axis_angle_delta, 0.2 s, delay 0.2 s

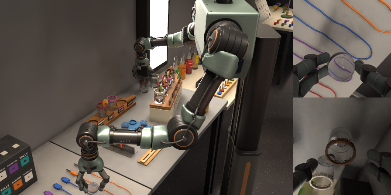R 373 -660 117, -5 -24 -97, 98 -18 0, 75, tips 0 -47 146, 12 46 147, -12 46 147. L 517 316 112, 0 1 -100, -100 -1 0, 35, tips 0 26 146, 12 -26 146, -12 -26 147. Base. Camera 293 1176 970, 3 -88 -48, -100 -3 0

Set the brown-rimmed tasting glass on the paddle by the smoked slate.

right position: -0.5 -0.9 0.0; rotation: -0.68 -0.13 -0.72 0.9; gripper: 7.5; thumb: 0.0 0.0 0.0; middle: 0.0 0.1 0.0
left position: 0.0 0.0 0.0; rotation: -0.79 0.62 -0.03 0.1; gripper: 2.0; thumb: 0.0 -0.6 -0.1; index: 0.0 0.6 -0.2; middle: 0.0 0.4 -0.1
base: 0.0 0.0 0.0
